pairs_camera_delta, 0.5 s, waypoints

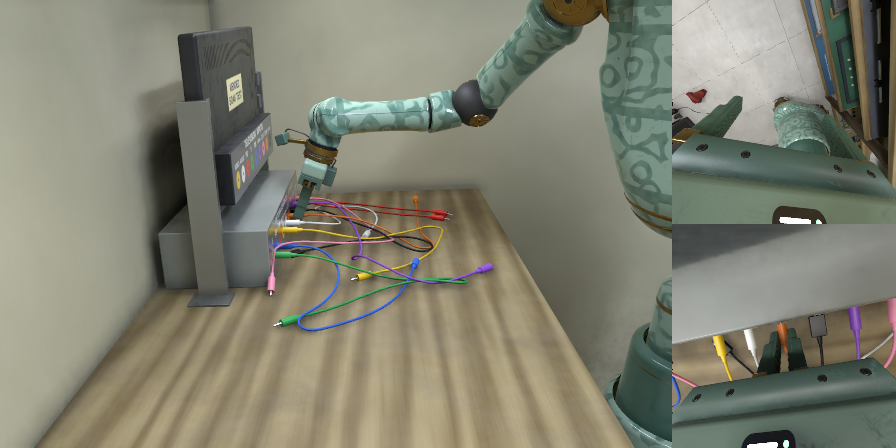R -77 -25 1384, -32 89 31, 4 -31 95, 11. L 523 149 582, 5 95 31, -77 -16 62, 110. Base. Camera 1230, -5 -95 -31

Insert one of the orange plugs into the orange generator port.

R: position x=-6 y=+0 z=+1 rotation rx=+0.3 ry=-0.3 rz=+1.5 grip=-10 | L: position x=-2 y=+0 z=+0 rotation rx=+0.0 ry=+0.0 rz=-0.1 | base forward=+0 left=-1 turn_left=+0.0
